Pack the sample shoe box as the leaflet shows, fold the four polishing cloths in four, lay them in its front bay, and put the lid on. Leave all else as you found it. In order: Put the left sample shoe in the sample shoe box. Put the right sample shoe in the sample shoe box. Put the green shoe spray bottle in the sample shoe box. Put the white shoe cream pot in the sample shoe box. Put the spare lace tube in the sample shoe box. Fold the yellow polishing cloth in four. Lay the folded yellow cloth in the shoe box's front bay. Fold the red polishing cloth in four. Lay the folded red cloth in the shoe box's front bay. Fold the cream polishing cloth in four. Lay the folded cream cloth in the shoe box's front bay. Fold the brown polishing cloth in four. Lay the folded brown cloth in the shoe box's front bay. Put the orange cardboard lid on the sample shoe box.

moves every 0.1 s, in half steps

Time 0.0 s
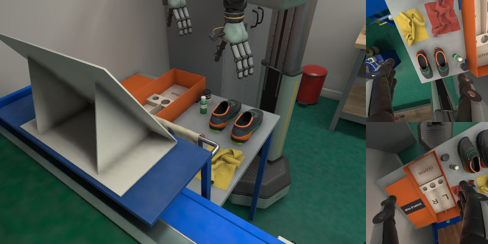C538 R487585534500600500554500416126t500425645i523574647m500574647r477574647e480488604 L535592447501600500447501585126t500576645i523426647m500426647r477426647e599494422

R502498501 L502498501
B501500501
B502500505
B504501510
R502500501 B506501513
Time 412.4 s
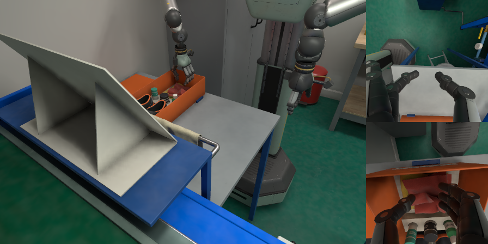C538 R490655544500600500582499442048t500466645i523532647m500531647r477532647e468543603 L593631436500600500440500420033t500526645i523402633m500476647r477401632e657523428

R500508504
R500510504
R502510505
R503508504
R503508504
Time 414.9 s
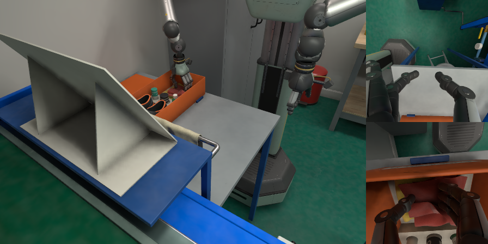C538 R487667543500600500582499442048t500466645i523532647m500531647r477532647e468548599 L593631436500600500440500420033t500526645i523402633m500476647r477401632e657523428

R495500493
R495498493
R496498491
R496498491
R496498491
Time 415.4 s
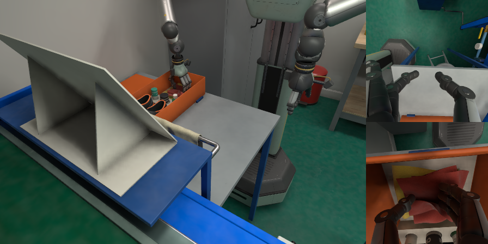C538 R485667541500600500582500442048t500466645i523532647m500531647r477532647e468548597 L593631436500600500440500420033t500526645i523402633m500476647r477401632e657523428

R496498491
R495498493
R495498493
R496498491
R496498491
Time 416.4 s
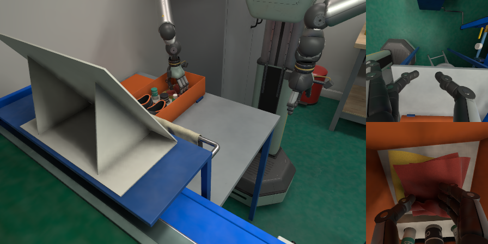C538 R481667536500600500582499442048t500466645i523532647m500531647r477532647e467548593 L593631436500600500440500420033t500526645i523402633m500476647r477401632e657523428

R496498491
R496498491
R495498493
R495498493
R497498492
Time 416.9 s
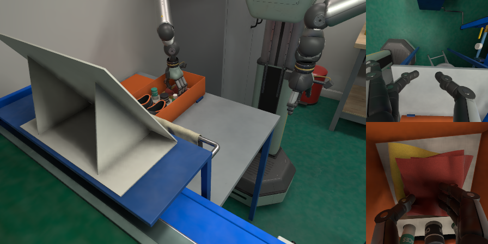C538 R479667533500600500582500442048t500466645i523532647m500531647r477532647e467548591 L593631436500600500440500420033t500526645i523402633m500476647r477401632e657523428

R497498492e499498481
R496498491e499498481
R493498492e499500484
R495498493
R495496493
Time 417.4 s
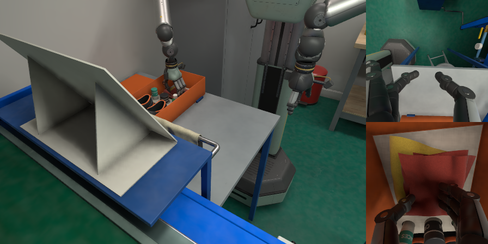C538 R478667531500600500582500442048t500466645i523532647m500531647r477532647e467548588 L593631436500600500440500420033t500526645i523402633m500476647r477401632e657523428

R496496491
R496498491
R497496494
R499492497
R501488498
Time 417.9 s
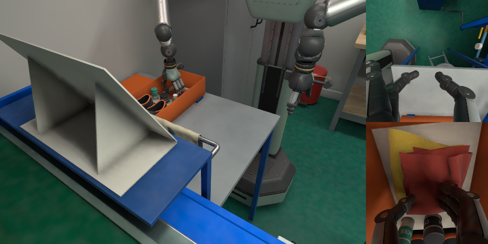C538 R476666528500600500582500442048t500466645i523532647m500531647r477532647e467548587 L593631436500600500440500420033t500526645i523402633m500476647r477401632e657523428

R500488500
R500488500
R500486500
R500486500
R502488501
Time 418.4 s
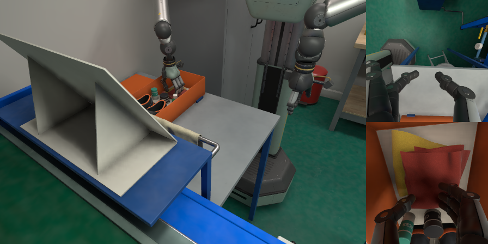C538 R476663528500600500582500442048t500466645i523532647m500531647r477532647e467546588 L593631436500600500440500420033t500526645i523402633m500476647r477401632e657523428

R504488502
R504486502
R502486501
R502488501
R502488501
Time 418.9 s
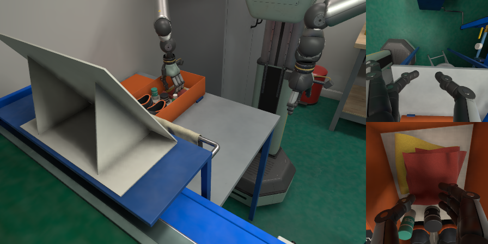C538 R476660528500600500582500442048t500466645i523532647m500531647r477532647e466545589 L593631436500600500440500420033t500526645i523402633m500476647r477401632e657523428

R503486499
R504486500
R505488503
R505488503
R504488500
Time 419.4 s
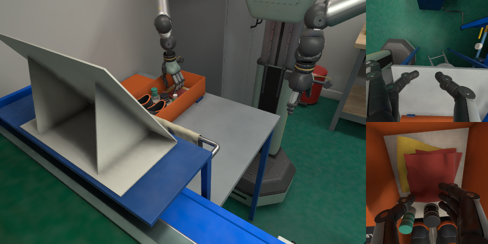C538 R476657528500600500582500443048t500466645i523532647m500531647r477532647e466544590 L593631436500600500440500420033t500526645i523402633m500476647r477401632e657523428

R504488500
R504486502
R505486503
R506488501
R506488501
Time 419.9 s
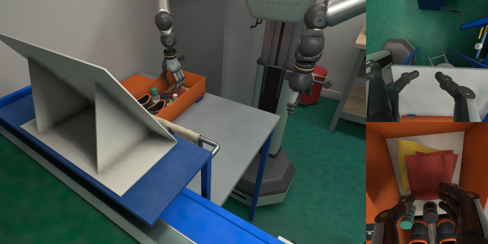C538 R477654528500600500582500442048t500466645i523532647m500531647r477532647e466543591 L593631436500600500440500420033t500526645i523402633m500476647r477401632e657523428

R506488501
R506488501
R506488501
R508488502
R508490502
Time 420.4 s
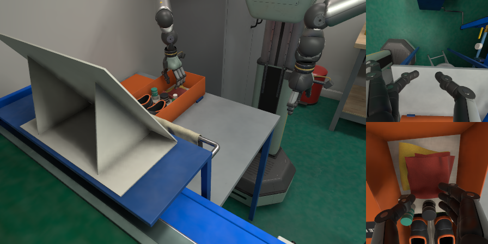C538 R479651528500600500582500442048t500466645i523532647m500531647r477532647e467542592 L593631436500600500440500420033t500526645i523402633m500476647r477401632e657523428

R508490502
R508488502
R508488502
R508490502
R508490502
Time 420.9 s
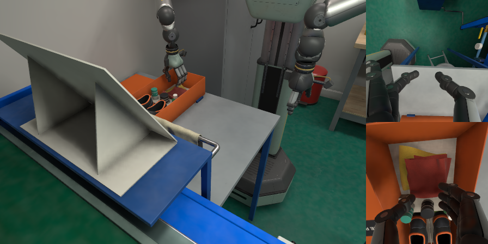C538 R480648528500600500582500442048t500466645i523532647m500531647r477532647e467541592 L593631436500600500440500420033t500526645i523402633m500476647r477401632e657523428

R508490502
R510490503
R510490503e499492493
R508488502
R510488503
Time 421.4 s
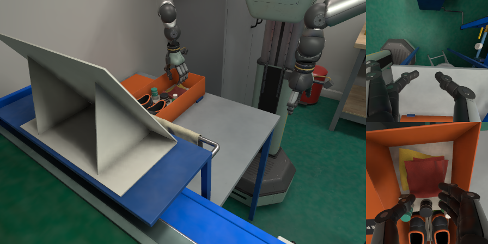C538 R482646529500600499582500442048t500466645i523532647m500531647r477532647e467540593 L593631436500600500440500420033t500526645i523402633m500476647r477401632e657523428

R510490503
R508490502
R510490503
R510490503
R508492502
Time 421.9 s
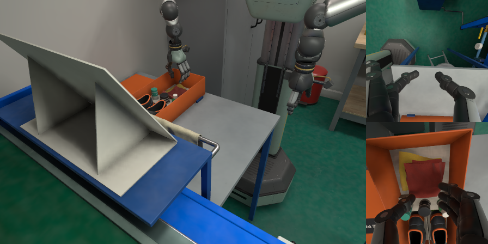C538 R484644529500600499582500442048t500466645i523532647m500531647r477532647e467539593 L593631436500600500440500420033t500526645i523402633m500476647r477401632e657523428

R506496501
hold
hold
hold
Rt500499500i500503501m500502500r500503501
Rt500489503i500520503m500511502r500519503
